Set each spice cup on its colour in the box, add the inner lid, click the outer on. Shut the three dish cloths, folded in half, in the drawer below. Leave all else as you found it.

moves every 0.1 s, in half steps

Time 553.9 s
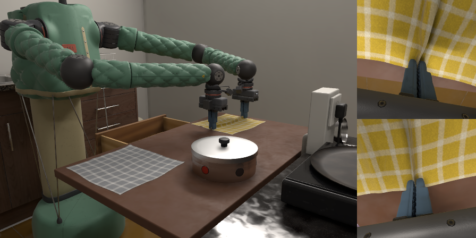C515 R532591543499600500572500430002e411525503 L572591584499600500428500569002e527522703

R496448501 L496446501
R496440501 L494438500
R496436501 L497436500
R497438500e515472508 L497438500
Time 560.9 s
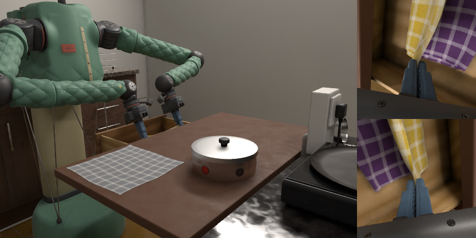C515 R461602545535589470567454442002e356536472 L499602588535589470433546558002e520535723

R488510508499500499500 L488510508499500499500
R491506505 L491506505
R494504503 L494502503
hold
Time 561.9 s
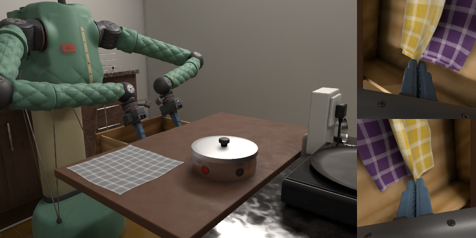C515 R459605547535588469567453442002e355538472 L497605590535588469433547558002e519536724

R488496508 L488496508
R485494511 L485494511
R483494513 L483494513
R481494515 L481494515
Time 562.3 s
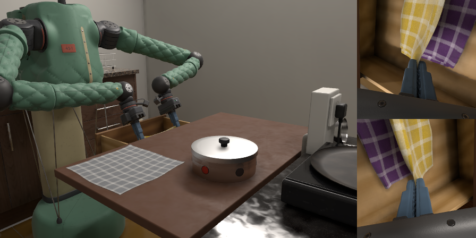C515 R457604549535588469567453442002e355538472 L494604592535588469433547558002e519536725

R481494515 L481494515
R481494515 L481494515500502497500
R481494515499500499500 L481494515
R484496512 L484496512
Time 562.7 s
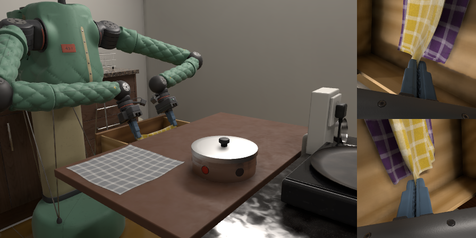C515 R453603552536588469567453442002e355539473 L491603595536588469434547558002e518536727

R487496509e503498500 L487494509
R491496505 L491496505
R494496505 L493496504
hold
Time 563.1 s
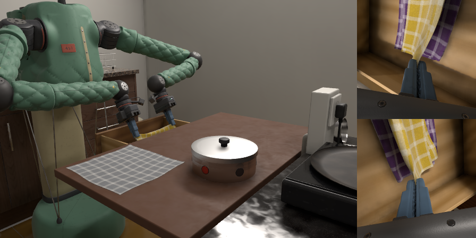C515 R452603553536588469567453442002e355539473 L489603597536588469434547558002e518536728

hold
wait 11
R497498500
R496500501 L499500501
R494502503 L497502503501500501500
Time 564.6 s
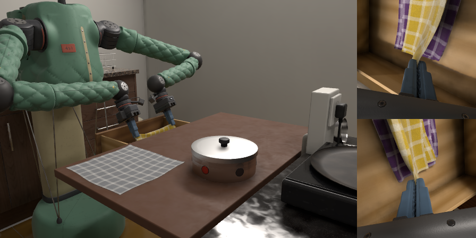C515 R451603554536588469567453442002e355539473 L489603597536588469434547558002e518536728

R494504503501500501500 L493504504
R493506504 L493506504501500501500
R493508504501500501500 L493508504e503498494
R491508505501500501500 L493508504501500501500e503498494
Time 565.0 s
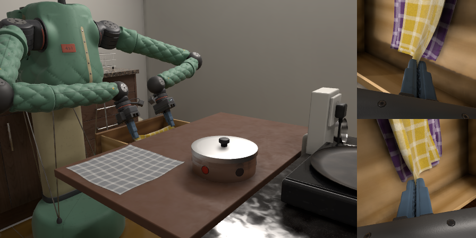C515 R450605554535589470567454442002e355540473 L488605598535589470433546559002e518536728

R493508504 L493506504
R493508504503500500500 L491508505501500501500
R493508504 L491506505501500501500
R491508505501500501500 L493506504501500501500
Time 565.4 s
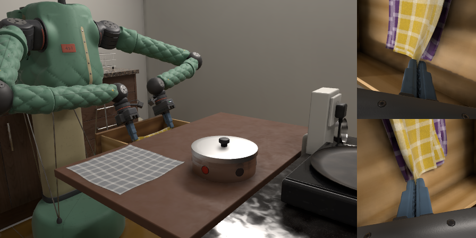C515 R449607555534589471567455441002e354542473 L487607599534589471433545559002e517536728

R493508507501500501500 L493508504501500501500
R494508505503500503500 L493508504501500501500
R493508504 L493508504501500501500
R493508504501500501500 L493508504501500501500
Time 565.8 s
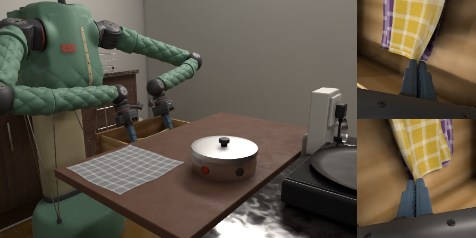C515 R448609556532590472568457441002e354543474 L486609599533590472432543559002e517537728

R493508504 L493508504503500503500
R493508504501500501500 L493508504
R493508504 L493508504501500501500
R494508503501500501500 L493508504501498501500
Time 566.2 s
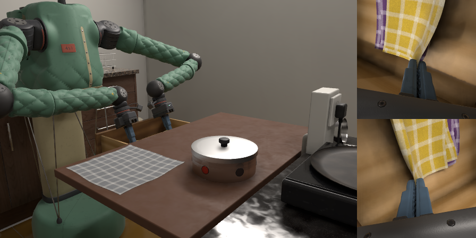C515 R447612557531591473569459440002e353544474 L485612600531591473431541560002e517538728

R494508503501500501500 L494506503
R494508503503500503500 L494508503501500501500
R493510504 L493508504
R494508503501500501500 L493508504501500501500
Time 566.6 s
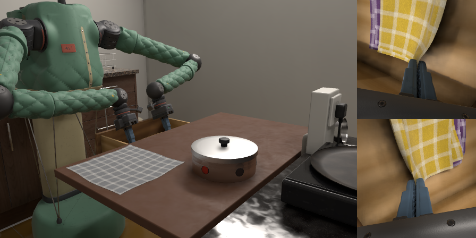C515 R446614558530592474569461440002e353545474 L484614601530592474431540560002e516539728

R493510504501500501500 L494508503503500503500
R496510504501500501500 L494508503
R496508504501500501500 L496506504501500501500
R496504501 L497504503
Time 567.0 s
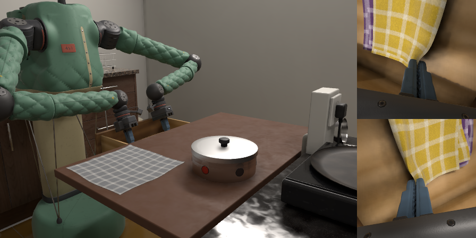C515 R446616559529593475570462439002e353547475 L483616602528593475430538561002e516540728

R496500501 L497502503
hold
L497498500
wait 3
R499496499 L500494500
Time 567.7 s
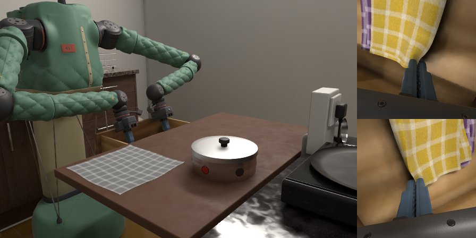C515 R445617559529593475570462439002e353547475 L483617602528593475430538561002e516540728

R500492497 L501492499
R504488496 L504488496
R507484493e509484495 L506484492
R512478489e509480495 L509478489500498500500
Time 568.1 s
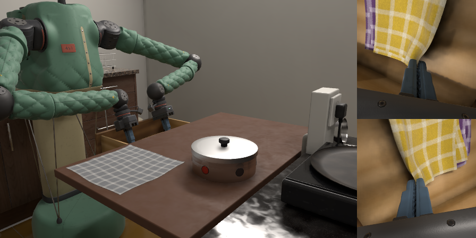C515 R446615558529593475570462439002e353545475 L484615601528593475430538561002e516539728

R515472486501498501500 L512474489
R515470486 L513470488
R515472486 L513472488
R515472486 L513472488500498500500
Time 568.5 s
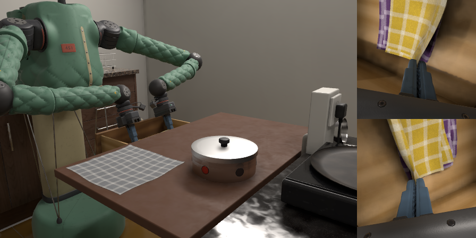C515 R450610555528593476571463440002e354541473 L487610599528593476429537560002e518537727

R516472485499498501500 L515472486
R518472484 L513472488500498503500
R518472484 L515474486
R518474484500498500500 L515476489501498501500
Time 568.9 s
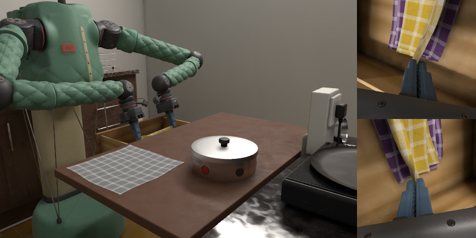C515 R454604552527593476572464440002e356538472 L491605596527593476428536559002e519535726

R519474485501496501500 L515476486500496500500
R520474484 L515474486
R520474484501498501500 L515476486500498503500
R520474484500496503500 L516476488500498503500e509484486
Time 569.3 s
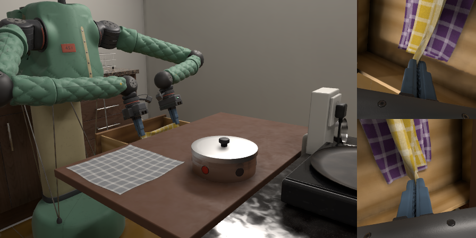C515 R459600549527594477573465442002e357534471 L494600593527593477426536558002e520533724

R520474484 L516476488501496501500e509488483
R520474484500498503500 L515476486501496501500
R519476482501498501500 L515478486
R522476482501496501500e511478498 L517478487501498504500
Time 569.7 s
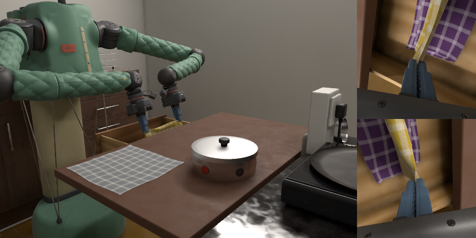C515 R463595546525594478575466443002e359530471 L497597591526594478425534556002e521531722

R522480482503496503500 L517478487501496504500
R520480484 L515480486503496503500
R513486488501498504500 L510486490503498503500
R509490492 L507490493
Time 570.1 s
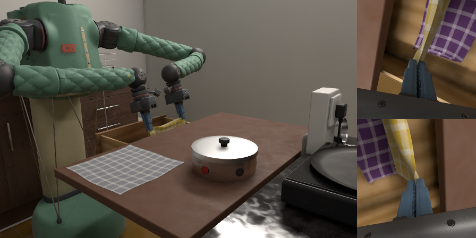C515 R468592542523595480577469444002e360526470 L502593588524595480423531555002e522529720

R504492496 L504492496
R501494499
hold
hold
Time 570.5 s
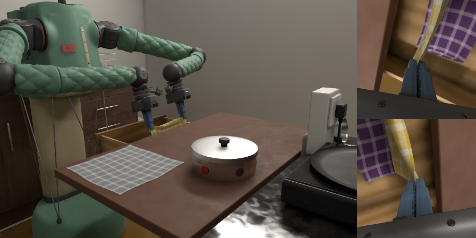C515 R469591541523595480577470444002e361526471 L502592587523595480422531555002e522529720

hold
hold
hold
hold
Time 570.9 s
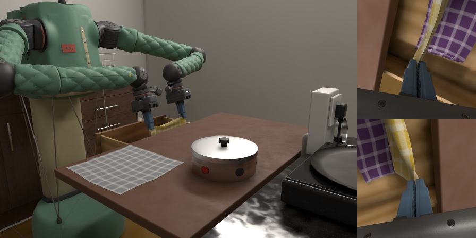C515 R469591541523595480577470444002e361526471 L502592587523595480422531555002e522529720

hold
hold
R496498501 L496498501
R494500503 L494500503
R491504505 L490504507
